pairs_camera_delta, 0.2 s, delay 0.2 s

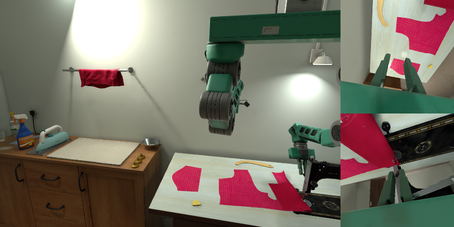R 685 319 1033, -13 92 -38, 97 5 -22, 12. L 374 69 1221, 0 97 26, -23 25 -94, 35. Base. Camera 1448, -1 -97 -25

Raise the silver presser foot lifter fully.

R: position x=+0 y=+0 z=+1 rotation rx=+0.0 ry=+0.0 rz=+0.1 grip=-2 | L: position x=+0 y=+0 z=+0 | base forward=+0 left=+0 turn_left=+0.0
